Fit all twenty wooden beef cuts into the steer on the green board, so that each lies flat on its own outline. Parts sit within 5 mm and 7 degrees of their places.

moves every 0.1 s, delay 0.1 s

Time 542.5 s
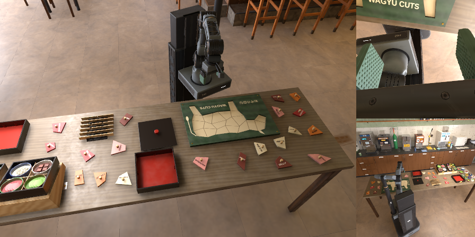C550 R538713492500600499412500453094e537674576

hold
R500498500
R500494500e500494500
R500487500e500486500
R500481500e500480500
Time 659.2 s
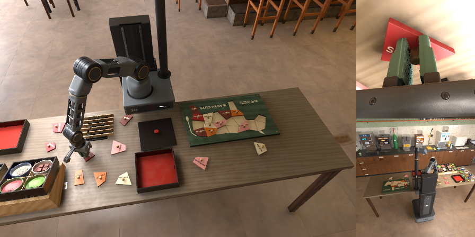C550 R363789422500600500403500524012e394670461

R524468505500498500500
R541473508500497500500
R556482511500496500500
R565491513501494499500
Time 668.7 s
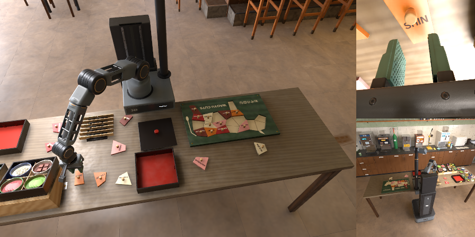C550 R362783395500600501400500494031e397681451

hold
hold
R502503485
R503507472499500500490
R502515478
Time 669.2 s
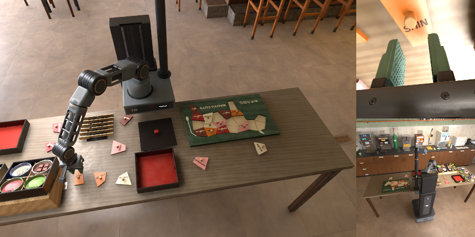C550 R362783392500600500400500494031e398683450

R500519492
R500515500
R500509500500500500472
hold
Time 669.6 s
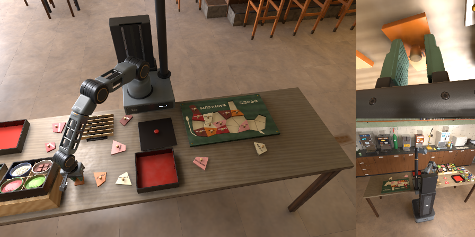C550 R362790387500600500400500494021e398692447

hold
hold
R500499500
R500490500
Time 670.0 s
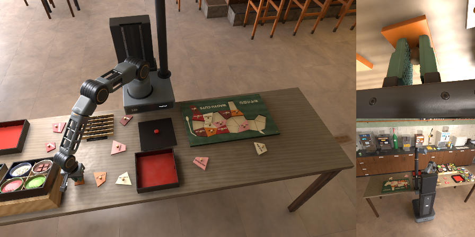C550 R362790387500600500400500494012e398692447

R501477500
R508463502
R517456503
R532460506
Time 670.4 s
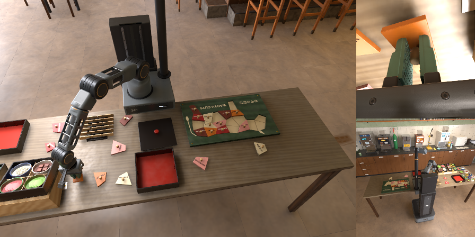C550 R365779387500600500400500494012e399685449

R546469510
R557482513
R563491515
R565497517500501499500
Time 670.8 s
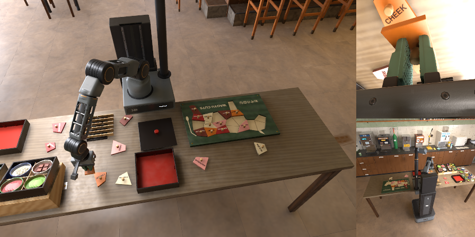C550 R385768391499600500400499494012e409668453

R565499519
R565500520501501500500
R565501521
R564501522
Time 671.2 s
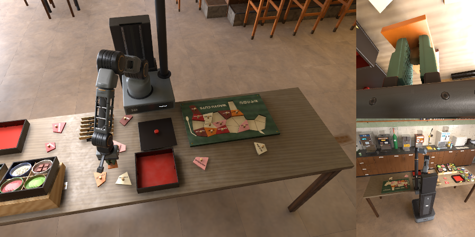C550 R413767399499600500400499495012e423658457

R563500523500501499500
R563500524
R563500525500501500500
R562500527500501500500
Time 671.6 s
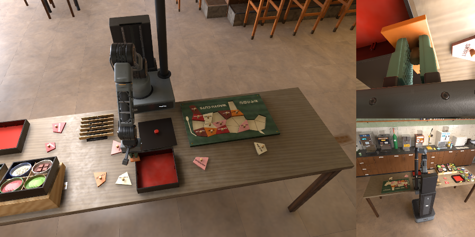C550 R439768409500600500400500496012e436652461

R562500528
R561500528500501499500
R561500529
R560501531500502499500
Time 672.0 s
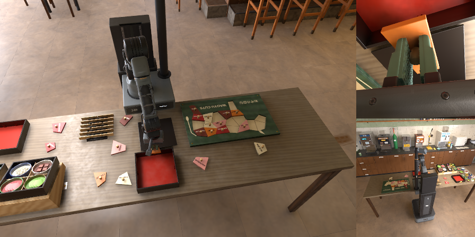C550 R465768421499600500400499498012e449649467

R560501532
R559500533501501500500
R558500534501501500500
R558500535
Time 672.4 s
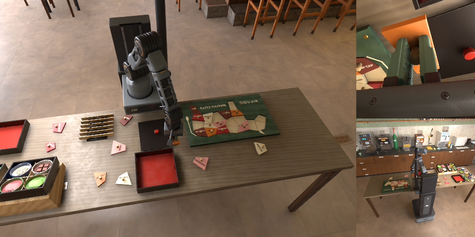C550 R491768434499600500400499500012e462648473

R558500536500501499500
R557500537500502499500
R556501538
R556501539
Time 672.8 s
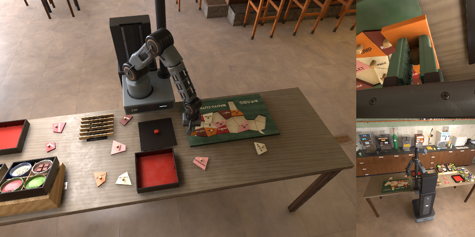C550 R515768450499600500400499502012e473650481

R556501541500501500500
R554500542
R553500543
R553500543501501499500
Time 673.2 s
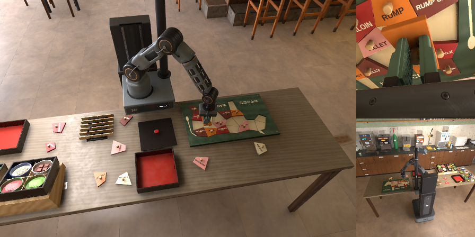C550 R537768467499600499400499503012e485654490

R552501544
R551501546
R551501547
R550501548500501499500
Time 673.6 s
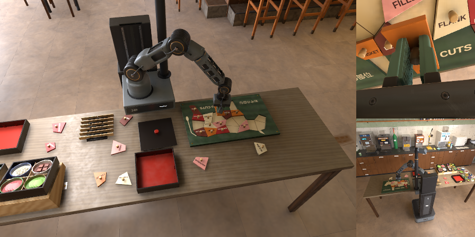C550 R559768487499600500400499504012e495661499

R547503547
R542510544
R537518539
R527527529
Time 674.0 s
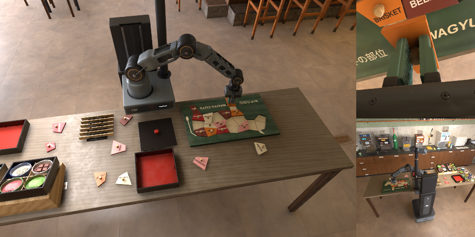C550 R578770506500600500400500505012e505674508

R516532518
R507529507
R503521502
R501511500
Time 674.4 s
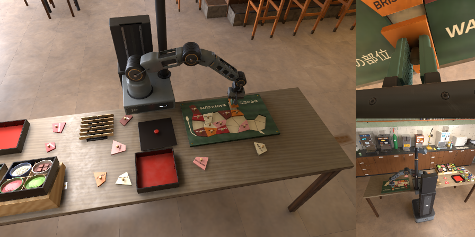C550 R584782512500600500400500505012e511688513

hold
R499500499
hold
hold
